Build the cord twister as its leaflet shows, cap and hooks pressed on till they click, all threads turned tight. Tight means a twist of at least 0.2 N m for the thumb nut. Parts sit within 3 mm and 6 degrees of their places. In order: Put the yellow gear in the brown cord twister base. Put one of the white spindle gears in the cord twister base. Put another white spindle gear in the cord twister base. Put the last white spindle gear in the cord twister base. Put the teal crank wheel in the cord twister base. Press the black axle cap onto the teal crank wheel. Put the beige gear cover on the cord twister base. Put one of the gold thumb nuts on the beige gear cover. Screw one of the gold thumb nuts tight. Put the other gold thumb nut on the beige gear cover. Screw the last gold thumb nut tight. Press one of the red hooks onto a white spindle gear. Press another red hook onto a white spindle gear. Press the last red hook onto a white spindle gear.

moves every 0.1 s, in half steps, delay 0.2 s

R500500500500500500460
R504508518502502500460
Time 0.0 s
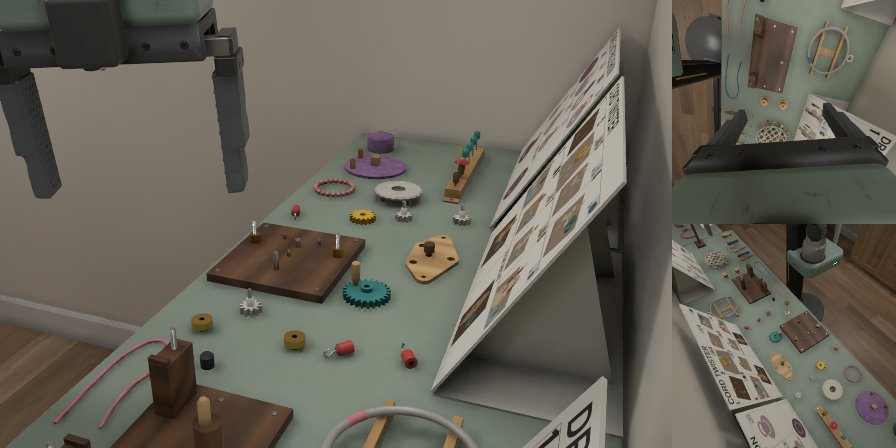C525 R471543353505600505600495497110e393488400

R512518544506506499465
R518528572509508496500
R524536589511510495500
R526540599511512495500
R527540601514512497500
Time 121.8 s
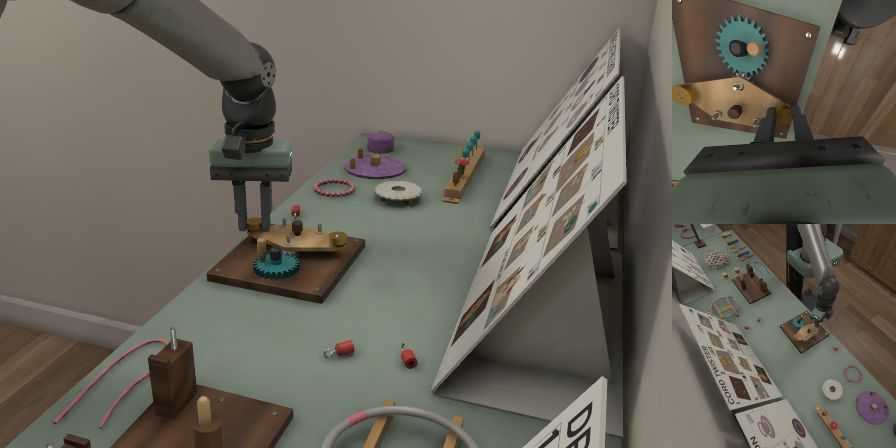C525 R471613487500600500400500506023e425511422

R498500500500500500510
hold
hold
R502500500500498500500
R502500500500480500500
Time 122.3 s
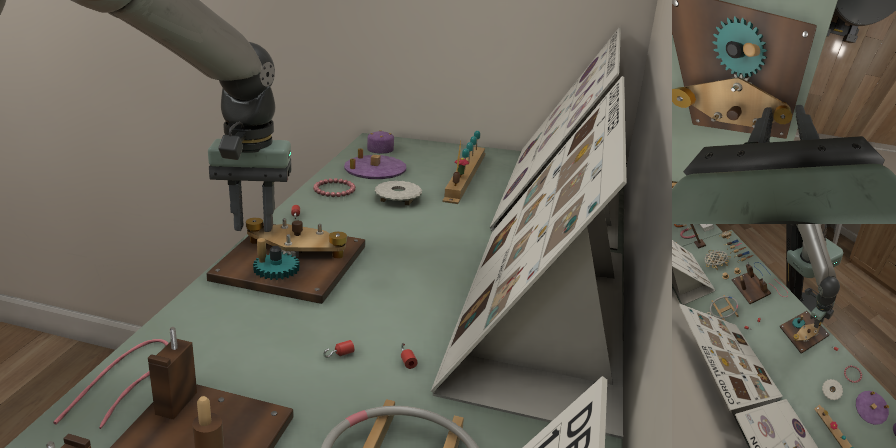C525 R470613487500600500400500507033e425511422

R500500500500438500500
R500500500500402500500
R500500498500390500500e524526470
R500500500500388500500
R500500500500388500500
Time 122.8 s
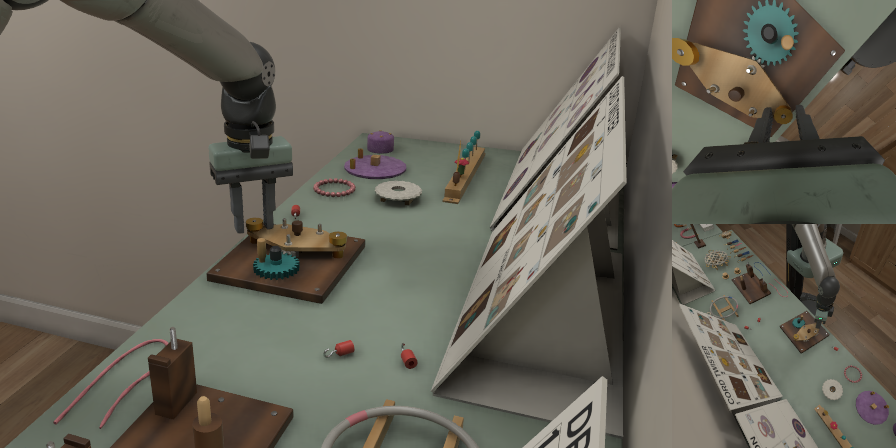C525 R470613487500600500416500446033e429514417

R500500500500388500500
R502500500500388500500e525532474
R500500500500388500500
R500500500500388500500
R500500500500388500500
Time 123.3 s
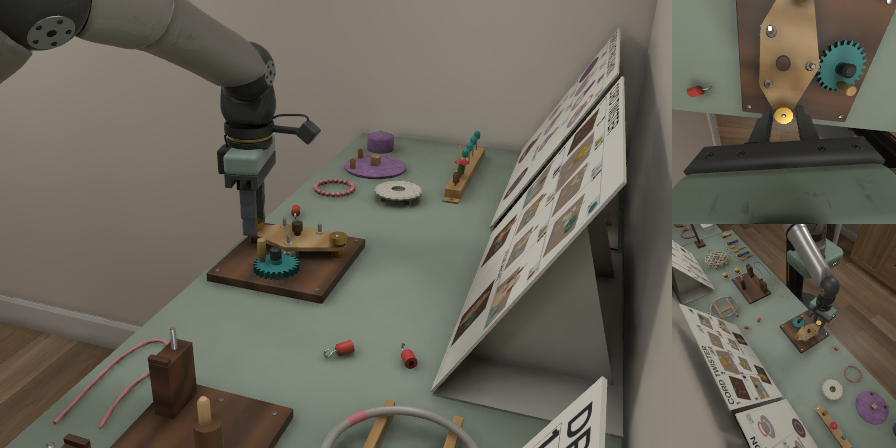C525 R471613487500600500507500400033e435522410

R500502500500388500500e522536479
R500502500500388500500
R500500500500388502500
R500500500500388502500
R500500500500388500500e517534486
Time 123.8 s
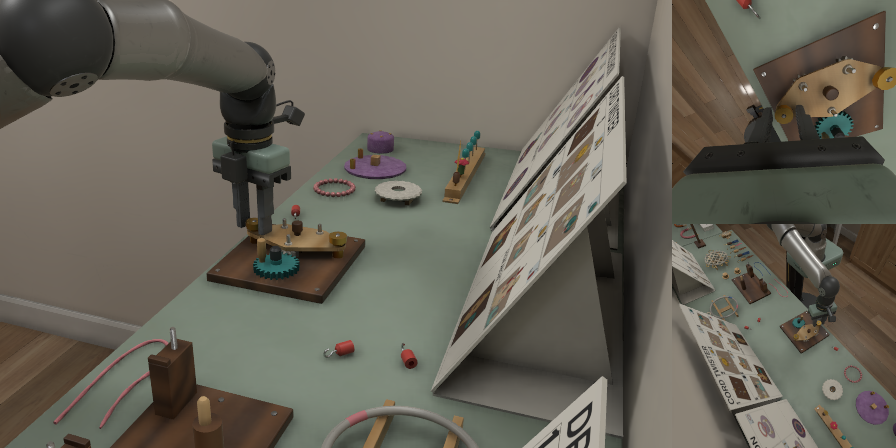C525 R470613487500600500591500459033e440531405

R500500500500388500500
R500500500500388500500
R500502500500388500500e512532491
R500500500500388500500
R500500500500388500500
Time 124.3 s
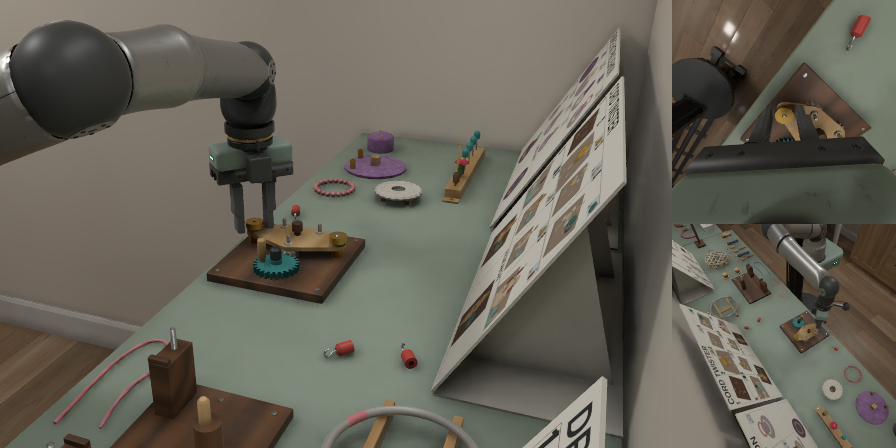C525 R470613487500600500580500560033e444540401

R500500500500388500500e511532493
R500502500498406500500
R500502500498450500500
R498498502500486500500
R500500500
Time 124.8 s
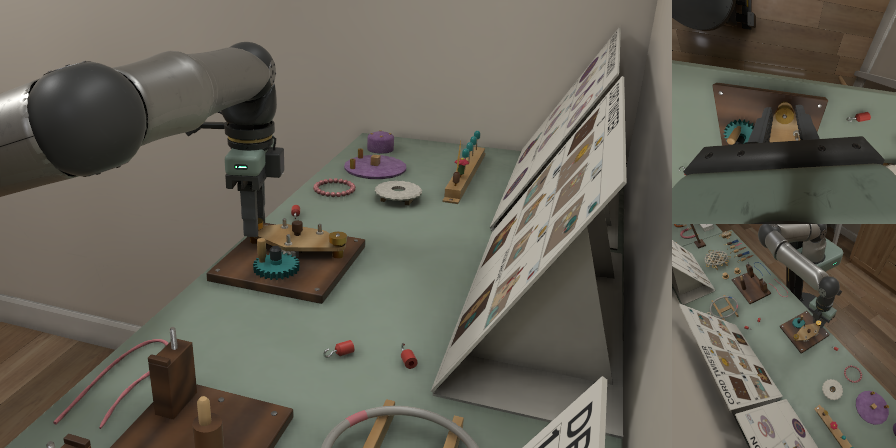C525 R471613487500600499507501600033e446546400

hold
R500500500500500500500
R500500500500500500482
hold
hold
hold
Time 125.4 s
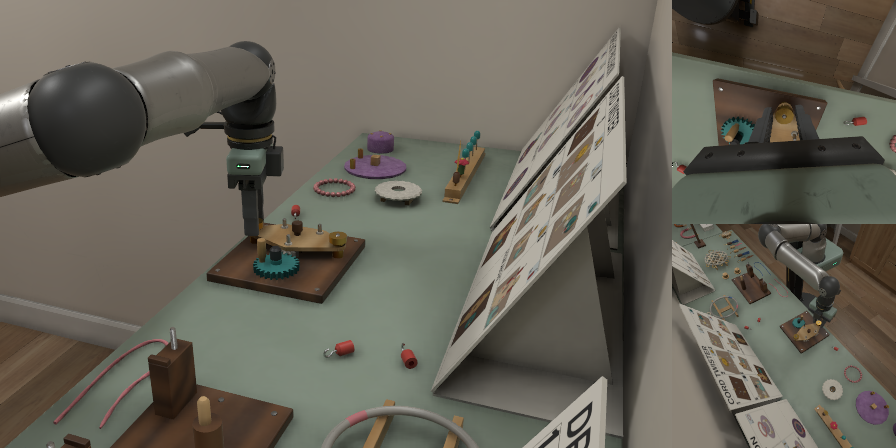C525 R471613487500600500506500600023e446546400

R500500500500504500500
R500500500500540500500
R500500500500586500500
R500500500500610500500e493476506
R500500500500616500500
R500500498500616500500
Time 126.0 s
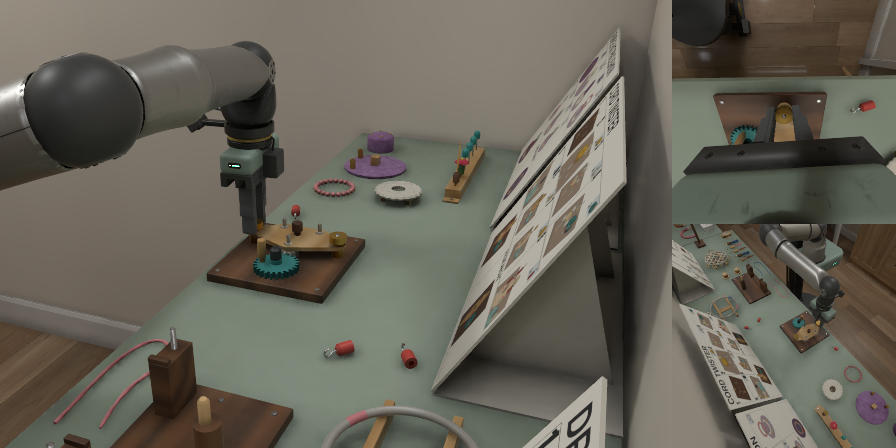C525 R471613487500600500547500588023e445542401

R500500498500616500500e488472509
R500500498500616500500
R500500498500616500500
R500500498500616500500e487468513
R498500498498616500500
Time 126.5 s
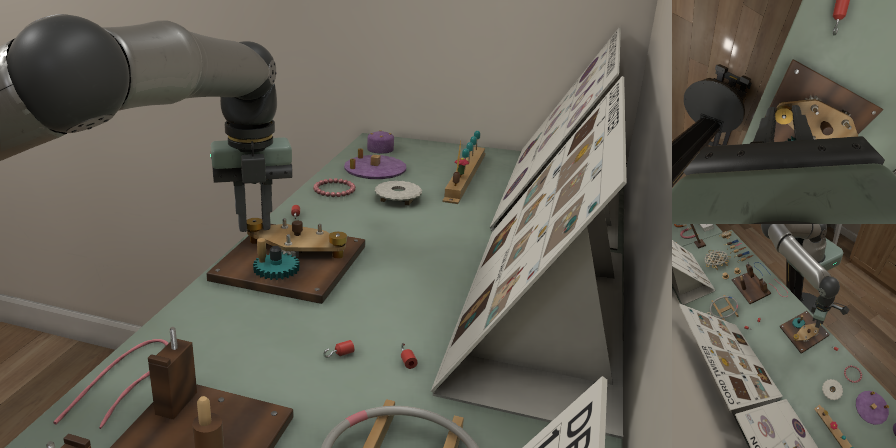C525 R471613487500600500600500497023e441533404

R498500498498616500500
R498500498498616500500
R498500498498616500500e482470520
R498500498498616500500
R498500498498616500500
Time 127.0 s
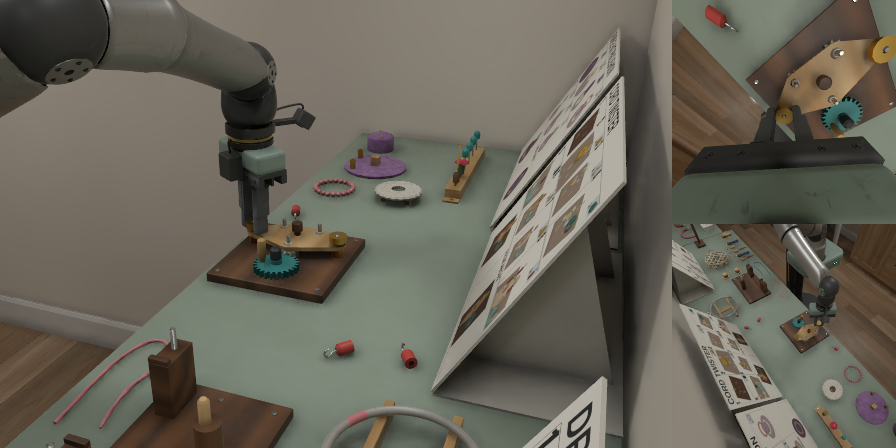C525 R471613487500600500542500409023e437524408

R498502498498616500500
R498502500498616500500e479472525
R498500500498614500500
R498500500498590500500
R498500500498560500500
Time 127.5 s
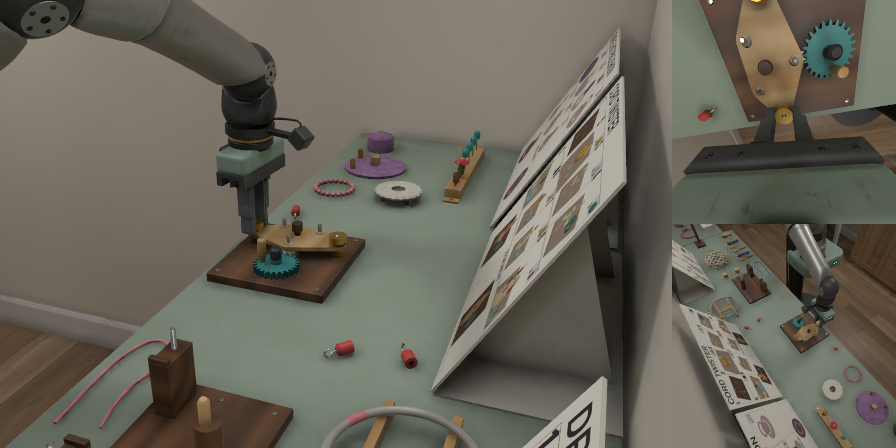C525 R471613487500600500438500421023e431516415

R498500500500544500500
R498500500500540500500
R498500500500538500500
R498500500500536500500
R498500500500526500500e498500502
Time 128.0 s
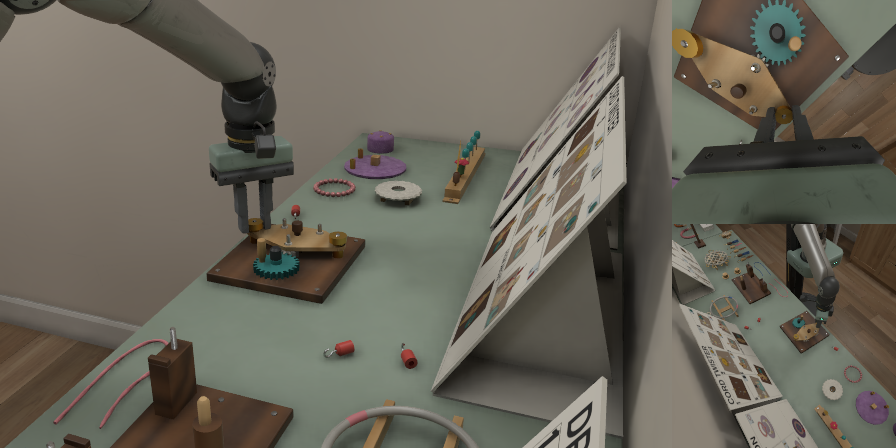C525 R471613487500600500407500464023e427513419

hold
hold
hold
R498500500500502500511
hold
